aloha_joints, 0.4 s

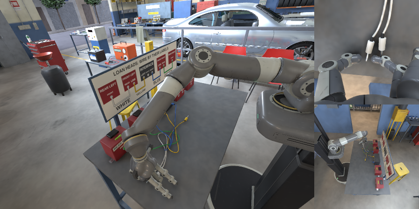R joints -13 76 50 73 -74 68 -134, 535 446 6, -8 4 -100, -99 -9 8, 24, tips 0 -25 158, 30 125 157, 0 22 160, -30 123 159. Torso joints 866. Base. Camera 286 685 679, 44 -69 -58, -87 -49 -8
[-0.229, 1.325, 0.876, 1.282, -1.286, 1.185, -2.338, 0.16, 0.000, -0.025, 0.158, 0.030, 0.125, 0.157, 0.000, 0.022, 0.160, -0.030, 0.123, 0.159, 0.866, 0.000, 0.000, 0.000]

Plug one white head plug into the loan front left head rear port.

[-0.191, 1.308, 0.872, 1.339, -1.288, 1.152, -2.321, 0.16, 0.000, -0.025, 0.158, 0.030, 0.125, 0.156, 0.000, 0.022, 0.160, -0.030, 0.126, 0.156, 0.866, 0.000, 0.000, 0.000]
